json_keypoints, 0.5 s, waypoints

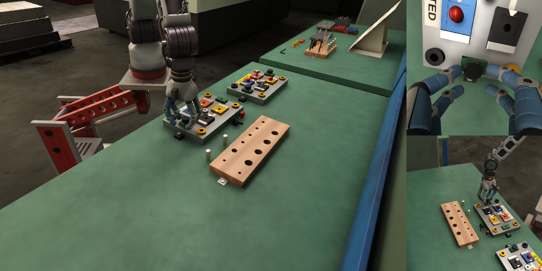R 479 -422 62, 0 1 -100, 92 -39 -1, 35, tips 18 -25 146, 18 25 147, -18 25 147, -18 -25 147. Base. Camera 553 -1070 503, -1 79 -61, 100 3 2
{"arm": {"points": [479.2, -423.0, 181.9, 453.7, -411.0, 62.1, 504.4, -432.3, 61.8], "thumb": [18.5, -25.4, 146.5], "index": [18.4, 25.5, 146.7], "middle": [-18.4, 25.4, 146.7], "ring": [-18.4, -25.1, 146.7]}, "base": [0.0, 0.0, 0.000]}

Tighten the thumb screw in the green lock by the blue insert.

{"arm": {"points": [497.8, -419.2, 182.0, 476.2, -436.2, 62.0, 518.1, -400.7, 62.0], "thumb": [18.5, -25.9, 146.3], "index": [18.4, 25.8, 146.7], "middle": [-18.4, 25.5, 146.6], "ring": [-18.4, -25.3, 146.7]}, "base": [0.1, 0.0, 0.000]}
